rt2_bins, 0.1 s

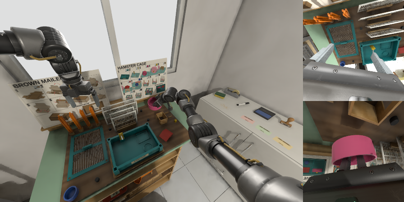R 763 -67 948, 50 42 -76, -76 63 -16, 17. L 553 307 1136, 0 0 -100, 0 -100 0, 110. Base. Camera 136 -5 1481, 78 -4 -63, -6 -100 0

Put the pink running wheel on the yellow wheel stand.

0 117 135 139 119 120 144 255 128 128 128 128 128 128 0 128 128 128
